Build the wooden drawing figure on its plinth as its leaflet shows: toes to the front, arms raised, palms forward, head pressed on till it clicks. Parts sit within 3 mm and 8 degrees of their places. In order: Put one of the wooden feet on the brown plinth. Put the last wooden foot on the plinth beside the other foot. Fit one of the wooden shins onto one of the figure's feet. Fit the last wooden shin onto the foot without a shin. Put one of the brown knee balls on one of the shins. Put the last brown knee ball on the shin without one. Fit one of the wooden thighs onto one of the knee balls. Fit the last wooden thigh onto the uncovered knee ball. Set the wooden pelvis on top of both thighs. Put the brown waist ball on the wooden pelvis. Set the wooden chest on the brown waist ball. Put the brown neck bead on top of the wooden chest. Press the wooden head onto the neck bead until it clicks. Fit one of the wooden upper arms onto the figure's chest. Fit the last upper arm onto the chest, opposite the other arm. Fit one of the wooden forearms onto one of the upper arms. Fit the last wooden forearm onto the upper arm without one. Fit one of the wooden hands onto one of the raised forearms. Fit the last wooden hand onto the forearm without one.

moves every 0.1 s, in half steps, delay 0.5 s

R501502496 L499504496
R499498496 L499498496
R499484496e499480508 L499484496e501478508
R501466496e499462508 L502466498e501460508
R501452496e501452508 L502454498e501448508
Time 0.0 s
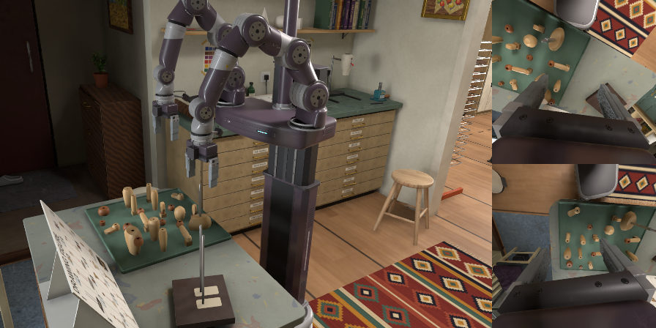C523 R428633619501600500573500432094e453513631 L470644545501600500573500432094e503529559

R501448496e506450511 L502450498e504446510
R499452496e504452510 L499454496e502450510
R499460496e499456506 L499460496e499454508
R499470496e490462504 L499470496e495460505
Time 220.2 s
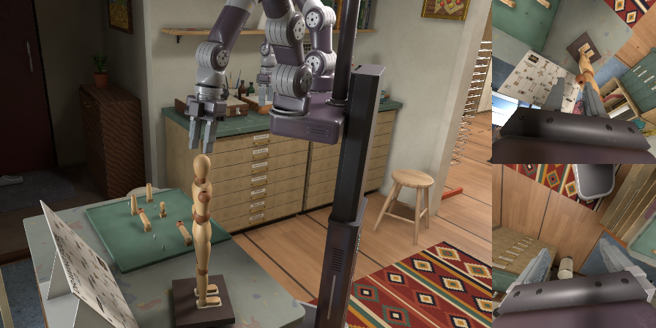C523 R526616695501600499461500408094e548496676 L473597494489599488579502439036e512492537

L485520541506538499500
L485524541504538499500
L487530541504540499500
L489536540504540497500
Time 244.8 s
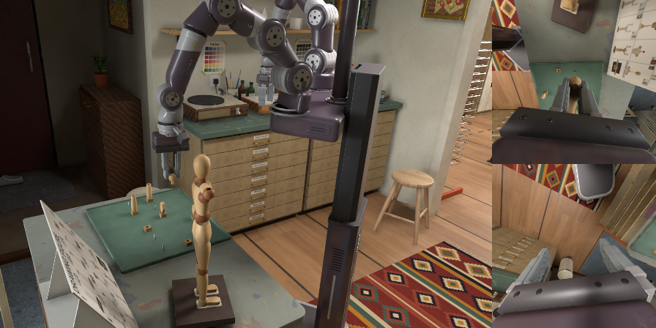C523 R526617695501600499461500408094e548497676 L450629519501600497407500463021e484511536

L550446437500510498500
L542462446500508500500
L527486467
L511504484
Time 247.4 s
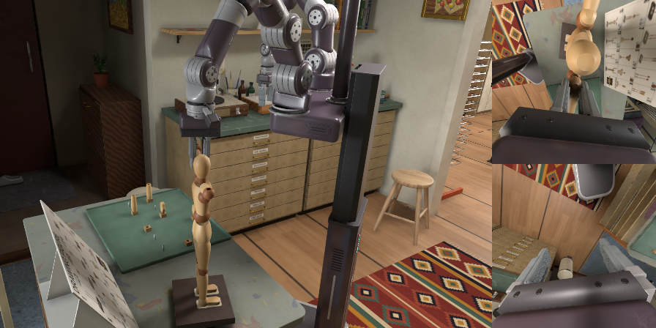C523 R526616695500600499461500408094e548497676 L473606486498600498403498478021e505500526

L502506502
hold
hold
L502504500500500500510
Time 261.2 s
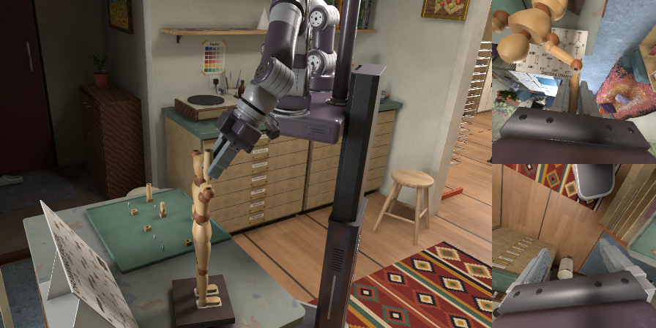C523 R527616695500600499461500408094e549497675 L482591444446583484540508409020e525507510

L502512502
L500512502500500500500
L499514504
L499516506
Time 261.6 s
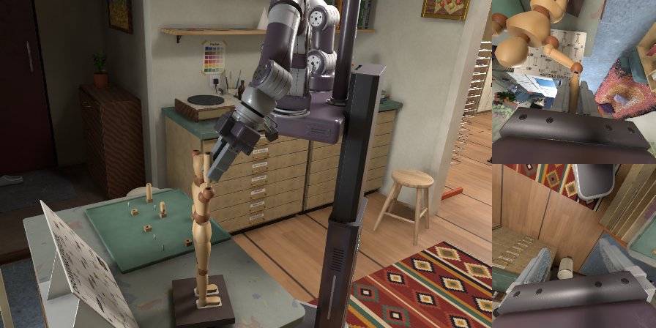C523 R527616695500600499461500408094e549497675 L482593444448584483541507409020e525506511

L501498506
hold
L499498504
hold
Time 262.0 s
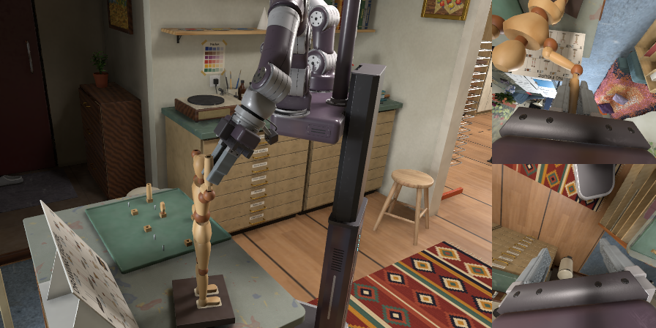C523 R527616695500600499461500408094e549497675 L482595444449584482541506409020e525507510

hold
hold
L501492504
L501484504
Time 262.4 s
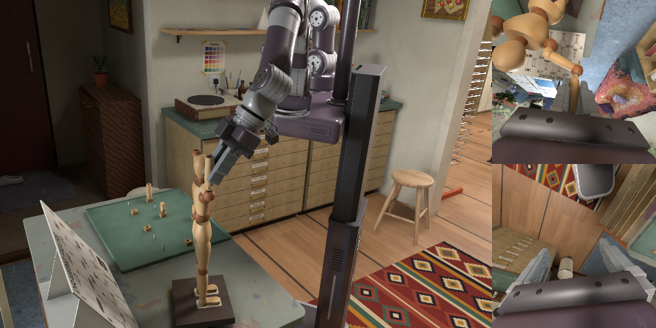C523 R527616695500600499461500408094e549497675 L483595444448584482541506409020e525507510

L501482504
L502486502
L502492502
L500496502
L500498502
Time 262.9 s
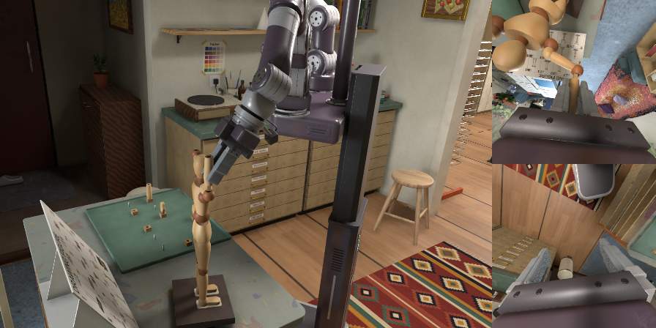C523 R527616695500600499461500408094e549497675 L482594445448584483541507409020e525507510

hold
hold
hold
hold
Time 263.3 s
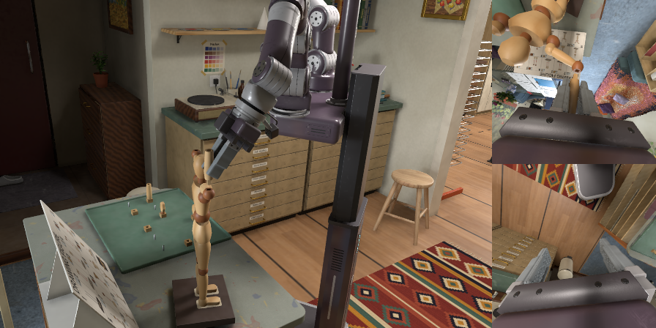C523 R527616695500600499461500408094e549497675 L482591445448584483541506409020e525506511

L500502502
L502506500502500500500
L502510500504500501500
L504510499
L504512499502502500500
L502512502
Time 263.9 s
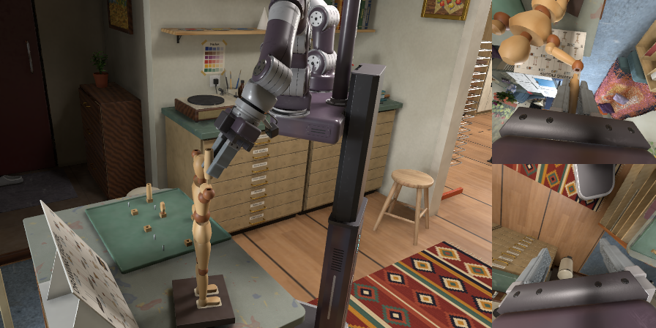C523 R527616695500600499461500408094e549497675 L482591445448584483541506409020e525505512

L501512504
L501512504
L501512504
L500512502
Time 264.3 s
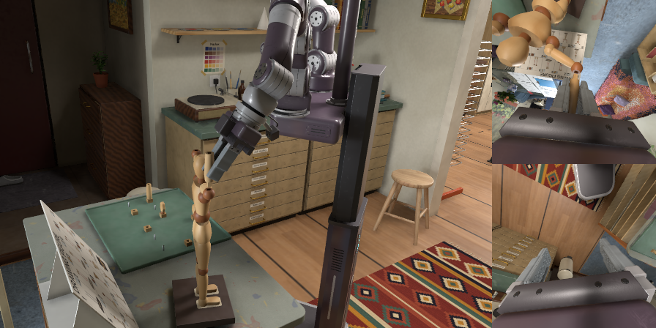C523 R526616695500600499461500408094e549497675 L483592444448584484541509409020e525507510

L501514504
L501498504
hold
hold
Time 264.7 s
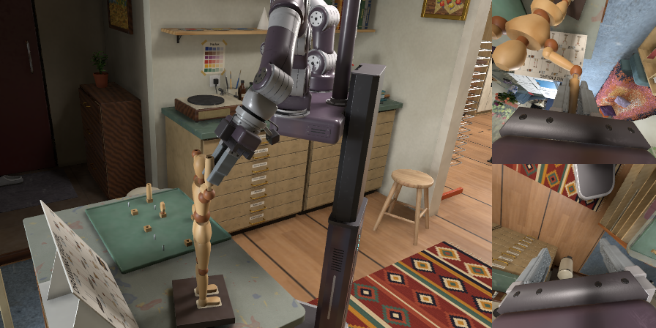C523 R527616695500600499461500408094e549497675 L483595444448584485540509409020e525508509

hold
hold
hold
hold
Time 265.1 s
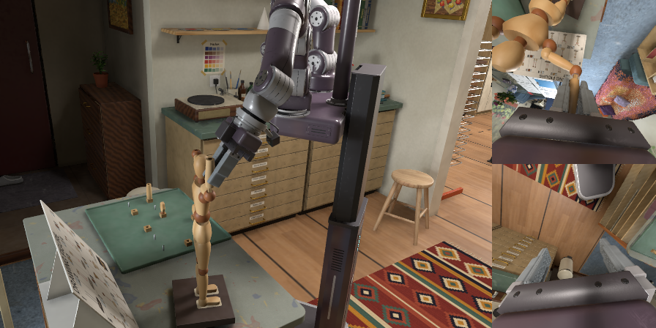C523 R527616695500600499461500408094e549497675 L483595444448584485540509409020e525508509

L501504504
L501508504500500502500
L501510504
L501512504
L501512504
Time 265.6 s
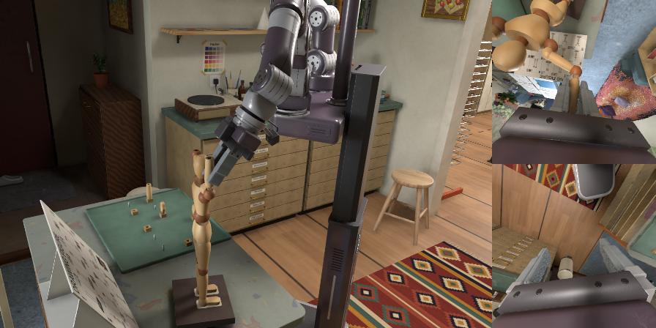C523 R527616695500600499461500408094e549497675 L483595444448584485540509409020e525508509

hold
hold
hold
L501502504500500500510
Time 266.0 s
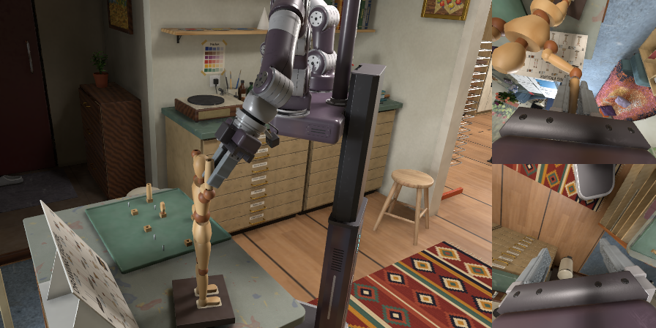C523 R527616695500600499461500408094e549497675 L483597444448584486540509409020e525509508

L500502502500500500509
hold
hold
hold
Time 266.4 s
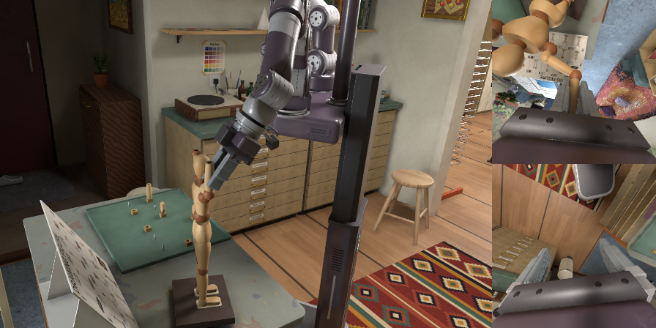C523 R527616695500600499461500408094e549497675 L483598444448584485540509409020e525509508

L503500504
hold
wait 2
L520488511
L538476522
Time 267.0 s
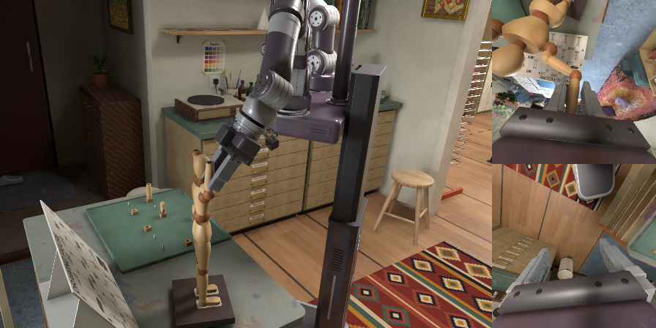C523 R527616695500600499461500408094e549497675 L483598444448584486540509409029e525510508

L544468543
L537470563
L524474581
L508480596500500500507
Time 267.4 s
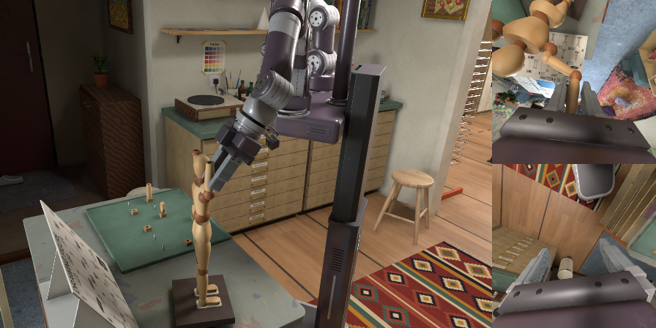C523 R527616695500600499461500408094e549497675 L483598444448584486540509409029e525509508

L495486604
L484490610502502498500
L470494609501508496500
L453496605501514496500
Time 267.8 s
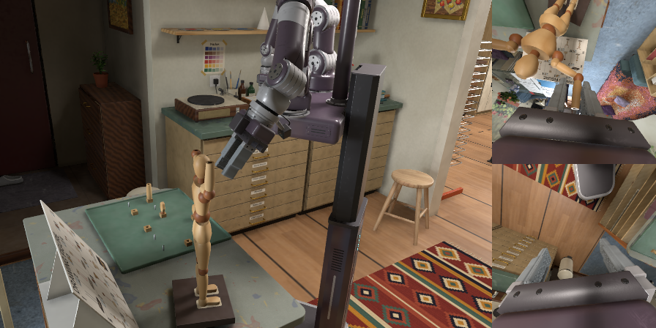C523 R527616695500600499461500408094e549497675 L490592452447584485540509409029e529502515

L433496595503520493500
L421498586503526491500
L414500581501530492500
L414504581501530494500
